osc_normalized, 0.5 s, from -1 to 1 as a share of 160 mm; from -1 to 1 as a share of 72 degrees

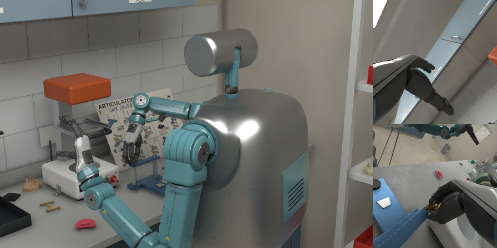R 542 -181 1019, 0 0 -100, -11 99 0, 18, tips 15 30 124, 24 63 125, 7 64 125. L 497 217 1236, 97 -6 22, 23 8 -97, 96, tips 15 12 123, 21 -106 124, 4 -106 125. Base. Camera -610 1304 1735, 50 -81 -29, -85 -52 -1

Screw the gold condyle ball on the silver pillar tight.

[0.001, -0.001, -0.006, -0.008, 0.003, -0.659, 0.95, 0.003, 0.010, 0.002, -0.004, -0.013, -0.003, -0.004, -0.018, -0.003, 0.000, 0.000, 0.000, 0.000, 0.000, 0.000, -1.00, 0.000, 0.000, 0.000, 0.000, 0.000, 0.000, 0.000, 0.000, 0.000, 0.000, 0.000, 0.000]
